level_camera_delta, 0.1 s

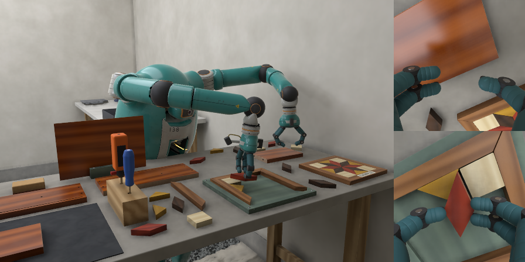R 155 379 1033, -12 99 -2, -10 1 99, 29, tips 0 -25 130, 12 21 131, -12 21 131. L 413 375 1401, 5 100 -1, 100 -5 -3, 46, tips 0 32 130, 12 -31 131, -12 -31 131. Base. Camera 432, 0 21 98, 100 1 0

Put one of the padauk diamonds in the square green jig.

R500500500500500500485t500514493i500490495m500490495 L524503547501510502499t500500500i500500500m500500500 B500500500
